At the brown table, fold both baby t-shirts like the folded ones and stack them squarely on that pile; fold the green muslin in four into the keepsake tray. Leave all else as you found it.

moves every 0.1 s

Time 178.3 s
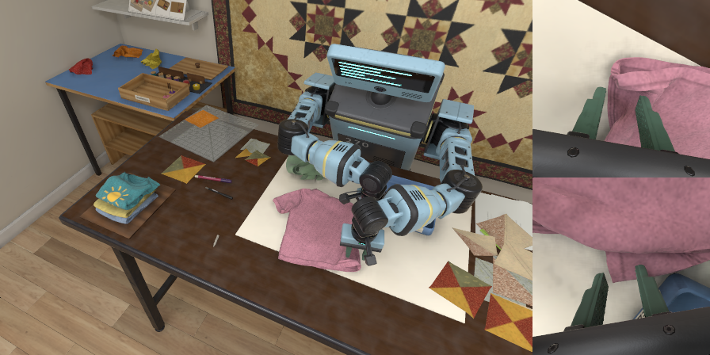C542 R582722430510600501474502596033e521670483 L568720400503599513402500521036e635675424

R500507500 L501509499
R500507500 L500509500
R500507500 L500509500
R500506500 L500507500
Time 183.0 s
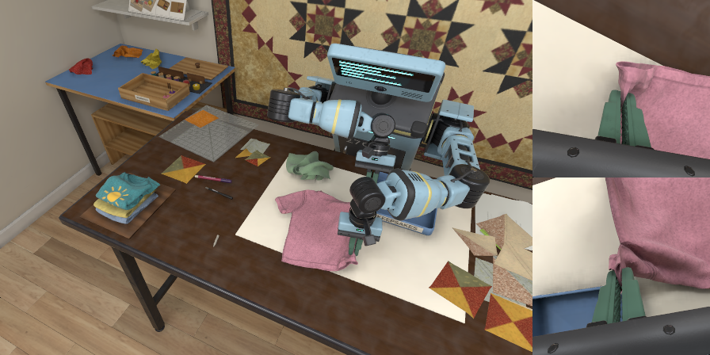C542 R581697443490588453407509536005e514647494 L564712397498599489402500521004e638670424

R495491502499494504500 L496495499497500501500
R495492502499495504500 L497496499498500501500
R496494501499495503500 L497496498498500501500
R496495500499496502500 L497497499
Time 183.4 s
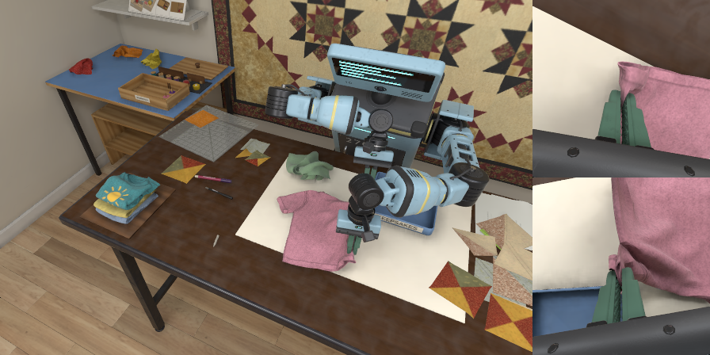C542 R579694443489586450404505529005e512645496 L562710397497599486402500521004e637669425

R496495500500497502500 L497497499499500500500
R496495500500497502500 L498497499498500500500
R497496500 L498498499
R498498500500499500500
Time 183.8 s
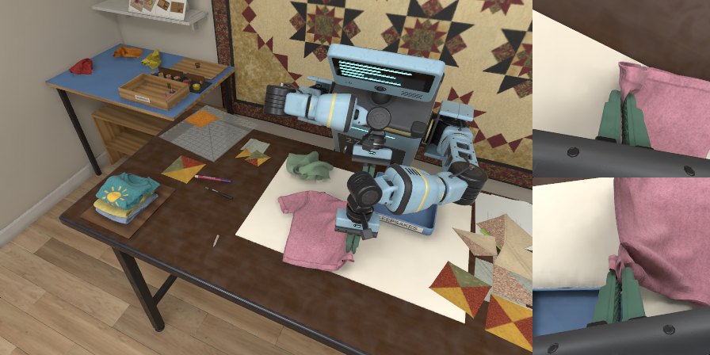C542 R577692443489586450403503525005e511644497 L561709396497599484402500521004e636668425

hold
hold
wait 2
R497496502501499500500 L498497501
R493491505503499500500 L496493502499500500500
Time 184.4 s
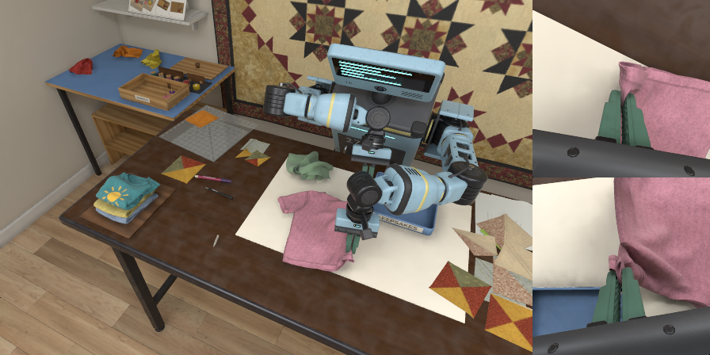C542 R577691443490586450403502524005e510644497 L561709396497599484402500521004e636668425

R489488507504499500500e492494509 L493490502498500501500
R487488507505498500500e490494511 L491490502498500501500
R485488508505498499500 L489490503498500500500
R483488509505499499500 L488490504498500500500
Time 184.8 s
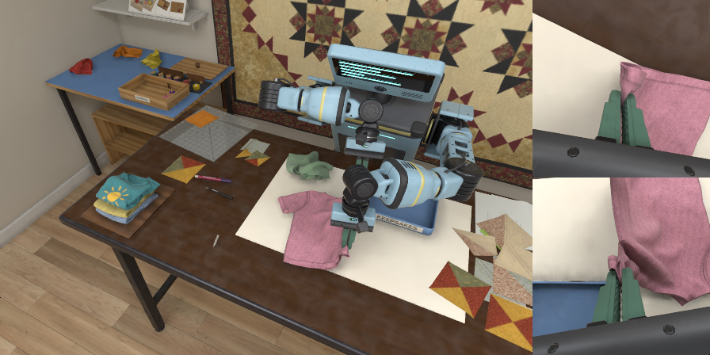C542 R571686446491589456403501522005e506643502 L557704397496598481402500521004e632665427

R482489510505499500500 L487490504
R481490509505499500500 L487491503498500501500
R480491508504499500500 L486492503
R480493508503499499500 L485494503498500500500
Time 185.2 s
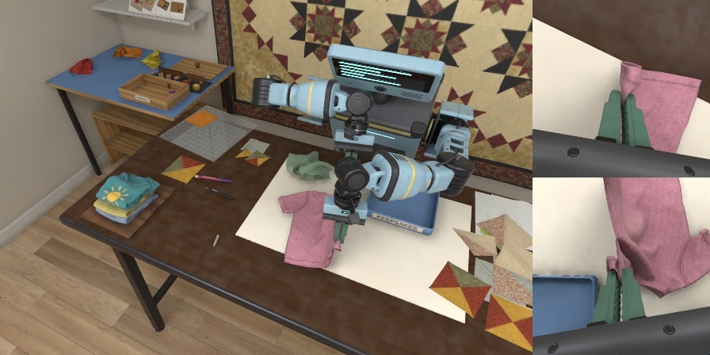C542 R562682450492592462402500521005e500643506 L552700399495598479402500521004e626663430

R482494507503500499500 L486495503498500500500
R485496505502500500500 L489496502
R492498502 L495498501
R498499501
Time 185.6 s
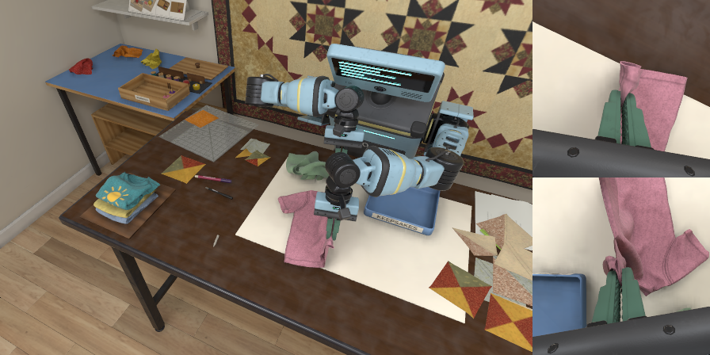C542 R556680452493593465402500520005e495644510 L547698400496597478402501521004e621661433

hold
hold
hold
hold
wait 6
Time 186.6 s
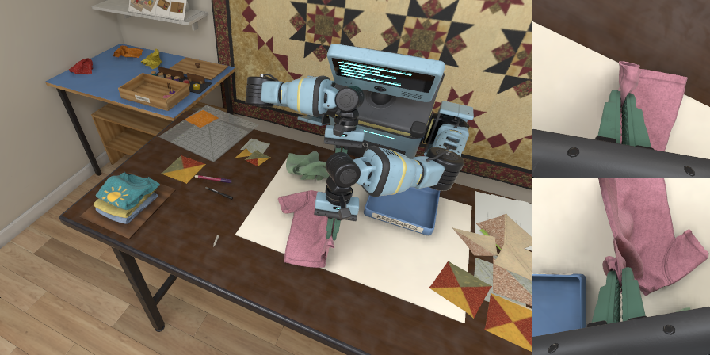C542 R556680452493593465402500521005e495644510 L547698400495597478402500521004e621662433

R499499506502500499500 L500500506
R498497513504500499500 L500501512501500500500
R498497517506500499500 L501502517502500500500
R499497519506500499500 L501503520503500499500
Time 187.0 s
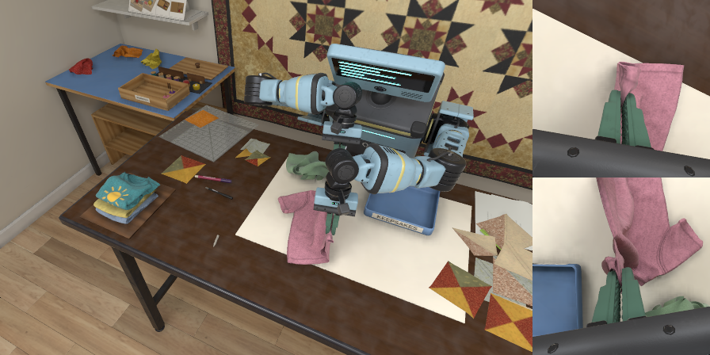C542 R555679457494595471402500521005e494643511 L547698406496598480402500521004e623662432

R498498520507500499500 L502504522503500499500
R497498522507500498500 L501505523504500499500e503499499
R498499522507500498500 L502506523505500499500
R498500521508500498500 L502506523505500499500
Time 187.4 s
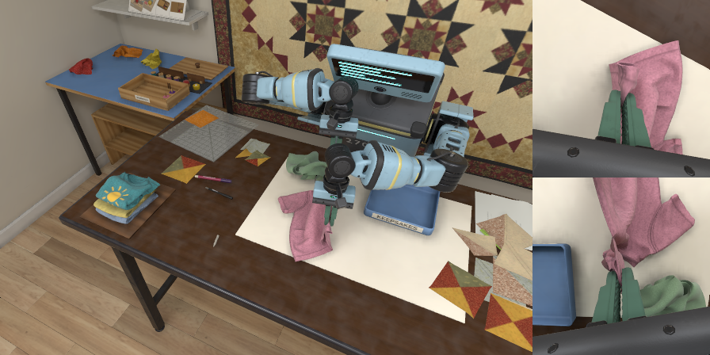C542 R554679467496598481402500520005e492643514 L547701416497599486402500521004e624662432

R498501519508500499500 L502507521505500498500
R499502517507500499500e496498506 L501508518505500498500
R499502515505500499500 L501508516504500499500
R499502512504500499500 L501507513503500499500
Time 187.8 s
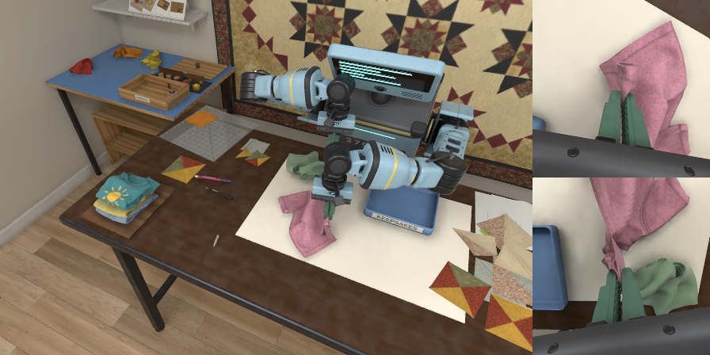C542 R553680474498599490402500520005e490643517 L548704424499600492402500521004e624664431

R499502507503500499500 L501504507502500499500
L500501502501500500500
L500501500
hold
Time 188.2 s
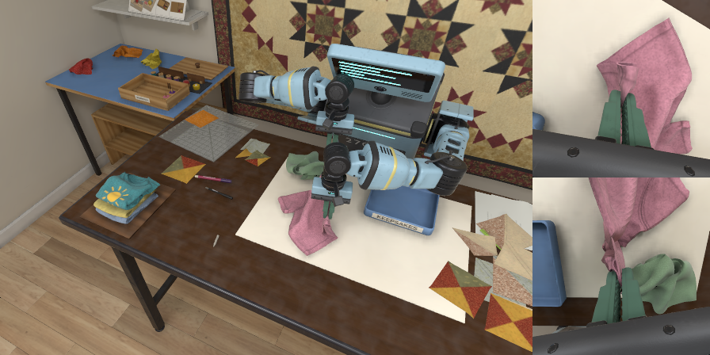C542 R553680475498600491402500521005e489644517 L548704425499600494402500521004e624664431

hold
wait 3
R499495498499500500500 L499494497499500500500
R498490496 L497487494498500501500
R497487494498499500500 L496483492
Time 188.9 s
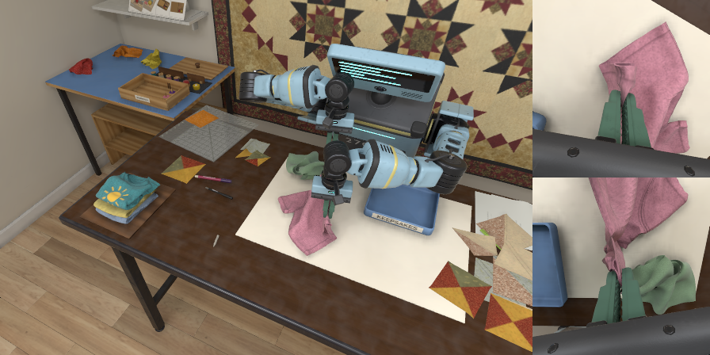C542 R552678474498600490402500521005e490643517 L547702424498600493402500521004e623663432

R496487493497499501500 L497482491498499501500
R495486492497499501500 L497481490497499501500
R495485491497499501500 L497480490496499502500
R494484490496498502500 L497479489496498502500
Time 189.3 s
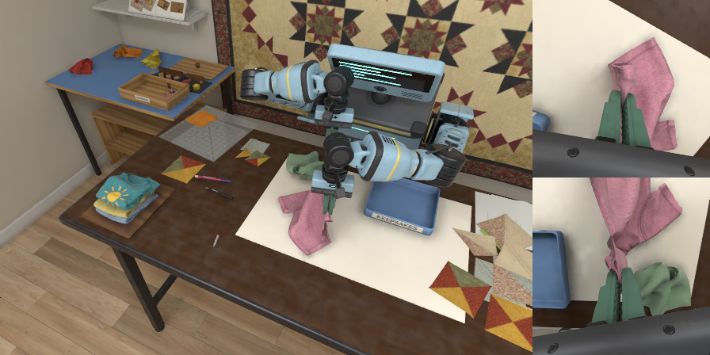C542 R550672470497599486402500519005e491641517 L546693420496599489402499520004e622658434

R494483490496498502500 L498478488496497502500
R493483489496498502500 L498478488496497503500
R493482487495497503500 L498478488495497503500
R493482487495496503500 L499479488495497503500
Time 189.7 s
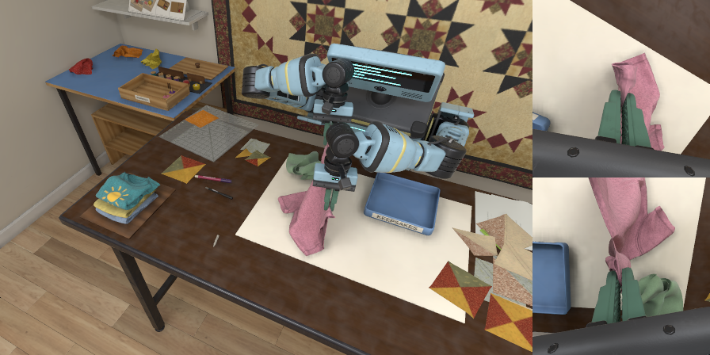C542 R548664465495598479401498515005e492639518 L545683414493598483401496516004e621653436

R492482487495496504500 L499479488495496504500
R490482486495495505500 L499480486495494506500
R489481485495493507500 L500480486494493507500
R488481484494490508500 L502480485495490508500
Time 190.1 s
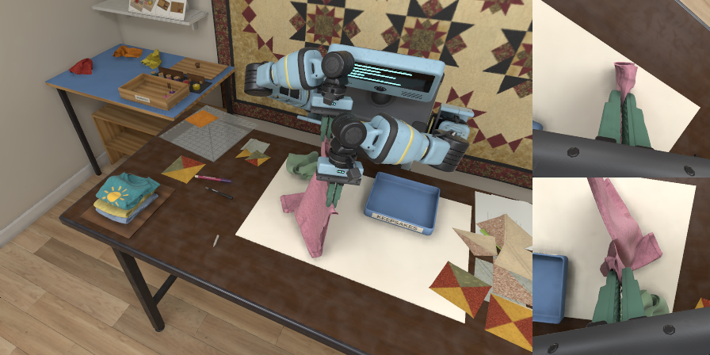C542 R543656458490595471401491507005e495636517 L545674409488596474401489508004e622649437

R487482484494488509500 L502480485495488510500
R485482484495487511500 L503482485495487511500
R485483484495487512500 L505483486496486511500
R486485484496487512500 L506484489497486511500
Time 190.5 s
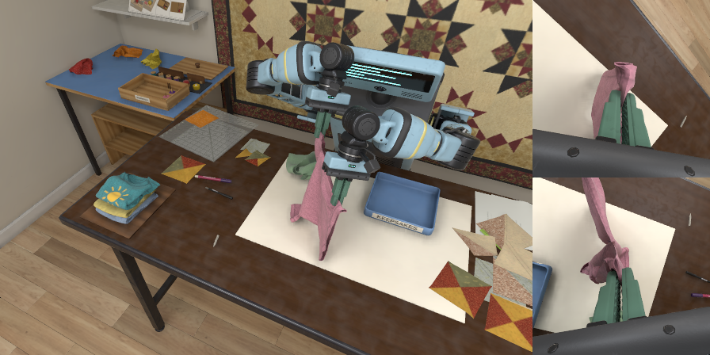C542 R537648451482590461404476489005e496634517 L547666402479591464404474490004e628646436

R487486483496487512500 L506486491497487511500
R488488482496487511500 L507488492497487511500
R488490482497487510500 L508489494498487510500
R488491482497488510500e501498501 L509490495499487509500
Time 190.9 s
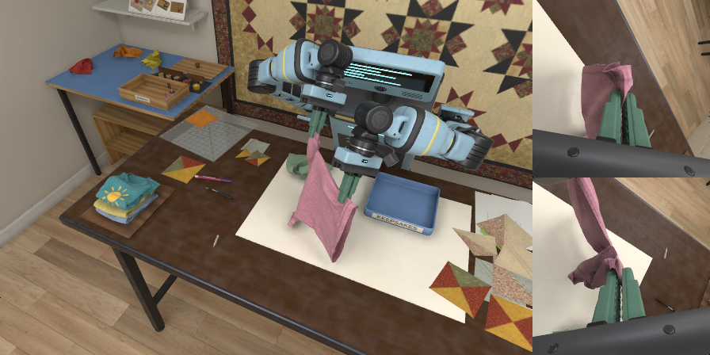C542 R532643443476584451413459472005e497634517 L550660399473585455414458472004e635644434

R488492482497489511500 L509491495499488509500
R489493483498488511500 L509492496499488509500
R490493483499488510500 L509493496500488509500
R490494483499489510500 L509494496500489509500
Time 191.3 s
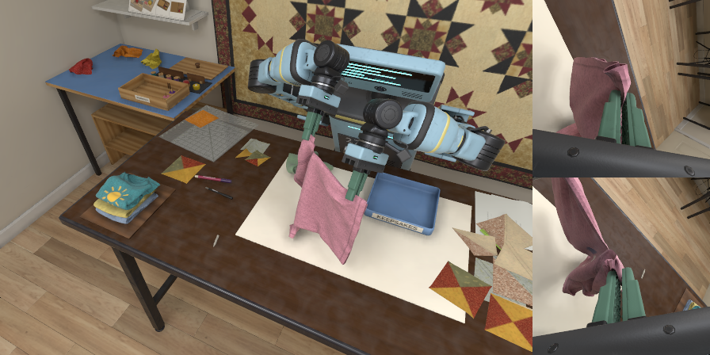C542 R527639435472578444427445459005e498634516 L554656397470580449427446458004e640643432

R491495484499490510500 L509494496500490509500
R491497485499491510500 L508495497500490508500
R492497486499492509500 L507496498501491507500
R493497488499493508500 L506497498501492507500
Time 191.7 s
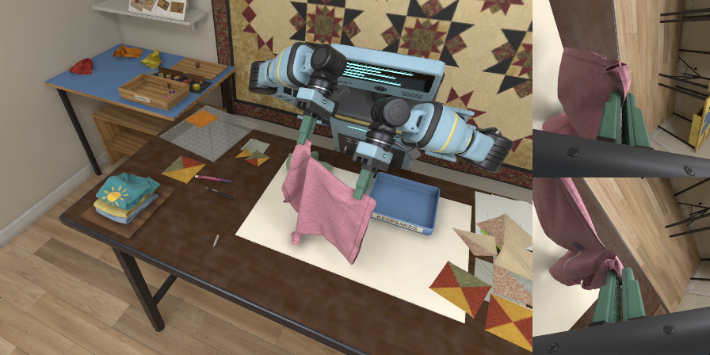C542 R523638428469573439443435451005e498634515 L558654396468577444441438448004e645643431

R494498490500494507500 L506498498501493506500
R497499494500496504500 L504499499500496503500
hold
R499500500 L500500500500500500500
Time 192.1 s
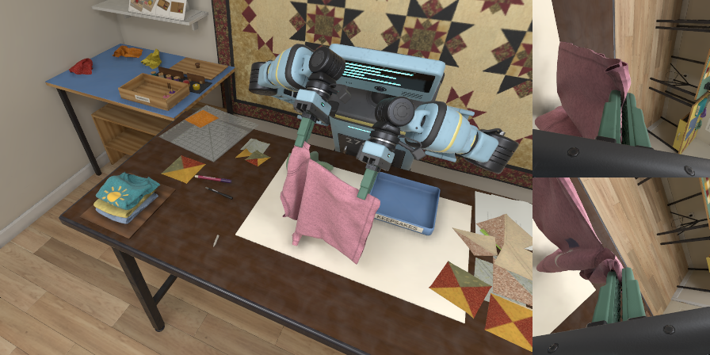C542 R522637425468571437450431447005e499634514 L560653395468575442449435444004e647644430

hold
hold
hold
hold
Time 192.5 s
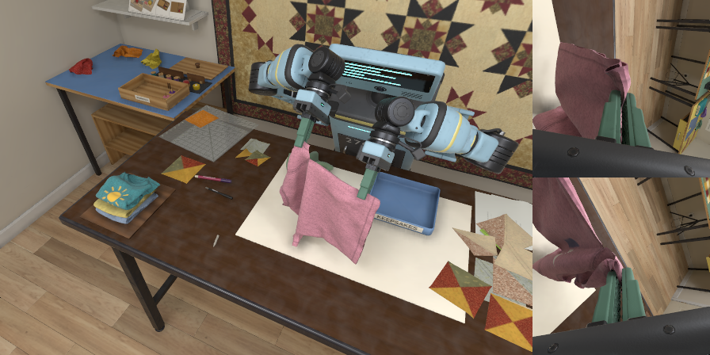C542 R522637425468571437450431448005e498635514 L560653395468575442449435444004e647644430

hold
hold
hold
hold
